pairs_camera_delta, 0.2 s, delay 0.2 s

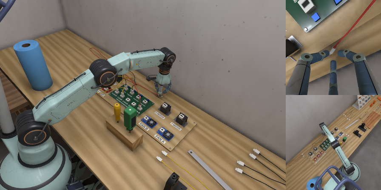R 112 -19 1165, -4 73 69, 28 -65 71, 26, tips 0 -21 146, 18 11 147, -18 10 146. Base. Camera 1679, 4 -73 -69

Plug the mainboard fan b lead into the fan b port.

position x=+1 y=+2 z=+2 rotation rx=+0.3 ry=+0.2 rz=-0.2 grip=-1 thumb thumb_x=+0 thumb_y=+0 thumb_z=+0 index index_x=+0 index_y=+0 index_z=+0 middle middle_x=+0 middle_y=+0 middle_z=+0
